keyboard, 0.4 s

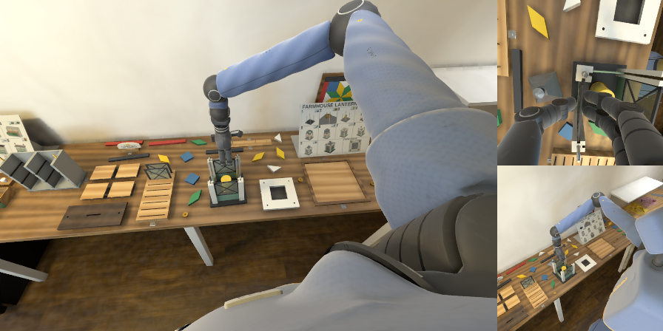R -107 739 646, 1 100 -3, 15 -4 -99, 12, tips 0 -18 177, 15 16 177, -15 16 178. Base. Camera 906, 0 77 64, 100 0 0

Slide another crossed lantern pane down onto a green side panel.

> a2 r45 i1 index 0 1 1
